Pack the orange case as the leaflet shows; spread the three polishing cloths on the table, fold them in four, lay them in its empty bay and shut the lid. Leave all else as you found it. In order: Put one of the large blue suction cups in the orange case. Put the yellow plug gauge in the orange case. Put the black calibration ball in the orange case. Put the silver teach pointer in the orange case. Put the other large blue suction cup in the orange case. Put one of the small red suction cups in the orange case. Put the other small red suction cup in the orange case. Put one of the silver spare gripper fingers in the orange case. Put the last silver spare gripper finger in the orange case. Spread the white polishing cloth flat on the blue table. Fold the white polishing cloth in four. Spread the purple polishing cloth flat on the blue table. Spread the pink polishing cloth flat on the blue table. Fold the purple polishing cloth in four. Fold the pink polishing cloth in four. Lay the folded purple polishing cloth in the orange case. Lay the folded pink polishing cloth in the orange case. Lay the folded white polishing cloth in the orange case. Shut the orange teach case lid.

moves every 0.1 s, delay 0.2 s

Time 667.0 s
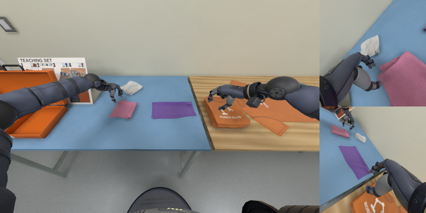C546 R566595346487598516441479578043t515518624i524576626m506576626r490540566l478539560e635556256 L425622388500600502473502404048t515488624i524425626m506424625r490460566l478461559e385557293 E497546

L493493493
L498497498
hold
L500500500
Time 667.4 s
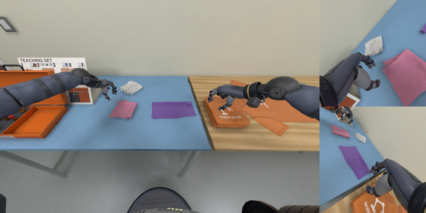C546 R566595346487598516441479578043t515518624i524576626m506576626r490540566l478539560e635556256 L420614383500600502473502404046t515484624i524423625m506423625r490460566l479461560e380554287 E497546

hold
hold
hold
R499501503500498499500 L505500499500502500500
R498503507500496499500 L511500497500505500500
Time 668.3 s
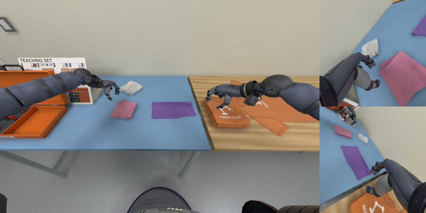C546 R565597349487598515436481574043t515518624i524576626m506576626r490540566l478539560e634557259 L426614382500600502464502407046t515484624i524423625m506423625r490460566l478461560e380554288 E497546

R490509524498487497500 L540501489499518500500
R489510526498486497500e485499536 L540502490499518500500
R490509526498486496500 L540501490500518500500
R490509526498486496500i500501500 L540501489500518500500
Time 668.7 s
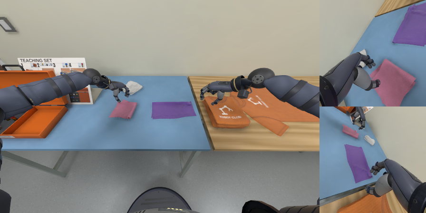C546 R561600358490599510423486562044t515517624i524576626m506577626r490540566l478539560e630557272 L442615377500600501443501418046t515484624i524423625m506423625r490460566l478461560e383555291 E497546

R489510525499486497500 L540501489499518500500
R489510526499486497500 L540500490499518500500
R490509526498486496500 L541501489500518500500e518503514
R489510525498486496500t500499500m500501500e469502534 L540501489500518499500e519502515
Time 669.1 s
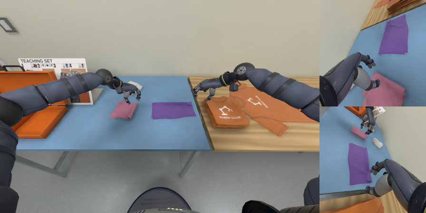C546 R557605369493600505411491544045t515517624i524577626m507577626r490540566l478539560e622559287 L459616373500600501423500436046t515484624i524423625m506423625r490460566l478461560e389557297 E497546

R485511524499486497500 L540500490500517499500
R481511523499486497500 L540500490499517500500i500499500
R475514519499487497500 L543502489499517500500
R470516515499488498500 L545504490500517500500
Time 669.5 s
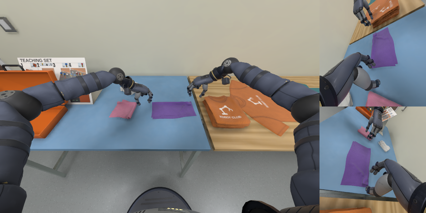C546 R551609380497600502403497525046t515517624i524577626m507578626r490540566l478539560e608560302 L476615369500600500409500458046t515484624i524423625m506423625r490460566l478461560e397558303 E497546

R466517510500490499500 L546507491500515500500e533507514
R464516507500492499500 L547508492500512499500e535506513
R465516504500494500500 L548511493500509499500e538508512
R467515502501495500500 L547512495500507499500
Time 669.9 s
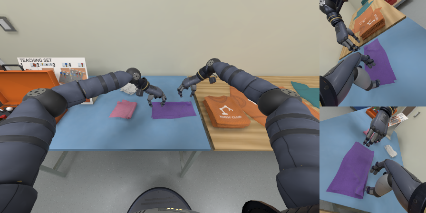C546 R538615385499600500400499508046t515516624i524577626m507578626r490540566l478539560e592563313 L495617365500600500402500481046t515484624i524422625m506423625r490460566l478461560e411561310 E497546

R471514502501495500500 L542512496501505499500
R475511502500496500500 L536510496501504499500
R480508501500497500500 L526507497501504499500
R485506500501498500500 L518505498
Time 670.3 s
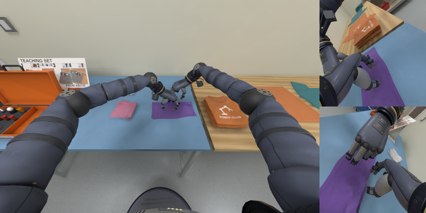C546 R525622387499600500400499500046t515516624i524577626m507578626r490540566l478539560e580567317 L514623363501600500400501491046t515484624i524422625m506423625r490460566l478461560e427566314 E497546

R492503500 L510503499500501500500
hold
hold
hold
